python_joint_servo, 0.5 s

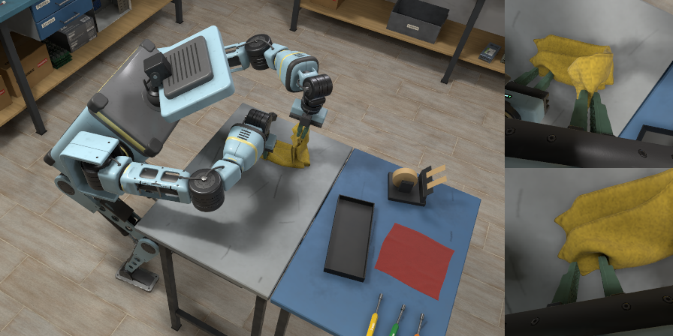R joints 132 2 -87 87 -84 79 -3, 479 123 836, 1 26 -97, 100 -2 1, 30. L joints 150 20 -98 64 -66 103 -46, 608 153 957, -10 -1 -100, 100 -1 -10, 6. Torso joints 244. Base. Camera 757 -1000 2061, -17 64 -75, 94 32 6
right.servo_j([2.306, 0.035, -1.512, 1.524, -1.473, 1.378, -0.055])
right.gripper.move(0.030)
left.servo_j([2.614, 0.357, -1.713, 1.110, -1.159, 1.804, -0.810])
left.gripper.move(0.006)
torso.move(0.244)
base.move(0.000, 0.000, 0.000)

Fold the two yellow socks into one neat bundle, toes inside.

right.servo_j([2.299, 0.033, -1.515, 1.502, -1.478, 1.374, -0.077])
right.gripper.move(0.013)
left.servo_j([2.613, 0.355, -1.714, 1.107, -1.159, 1.805, -0.812])
left.gripper.move(0.004)
